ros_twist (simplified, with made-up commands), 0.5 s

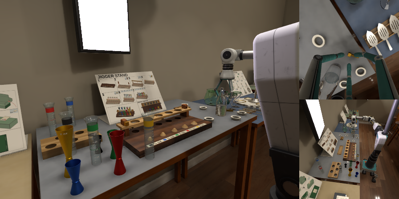R 522 -412 62, -1 0 -100, -83 -55 0, 38, tips 0 -25 200, 22 13 199, -22 13 199. Base. Camera -118 486 308, 86 -46 -21, -48 -88 -3

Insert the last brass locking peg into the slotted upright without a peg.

twist: {linear: {x: 0.001, y: 0.004, z: -0.002}, angular: {x: 0.00, y: 0.00, z: 0.03}}
gripper: {position: 0.039}
thumb: {thumb_x: 0.000, thumb_y: 0.000, thumb_z: 0.000}
index: {index_x: 0.000, index_y: 0.000, index_z: 0.000}
middle: {middle_x: 0.000, middle_y: 0.000, middle_z: 0.000}
cmd_vel: {linear: {x: 0.000, y: 0.000}, angular: {z: 0.000}}
